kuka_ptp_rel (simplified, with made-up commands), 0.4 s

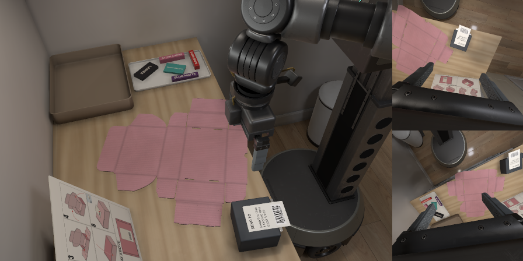R joints 126 13 -85 115 -83 37 -152, 390 -59 1278, -2 3 -100, 20 98 3, 110. L joints 129 41 -120 97 -84 27 139, 523 365 1213, 0 0 -100, 0 100 0, 110. Torso joints 837. Camera 713 779 1770, -13 -64 -76, -97 24 -3

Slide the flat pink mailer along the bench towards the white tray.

R: PTP_REL {A1 -2.67, A2 -0.43, A3 -2.30, A4 -2.72, A5 2.92, A6 -3.12, A7 17.98}
L: PTP_REL {A1 -0.01, A2 -0.10, A3 -0.01, A4 -0.14, A5 -0.03, A6 0.06, A7 -0.07}
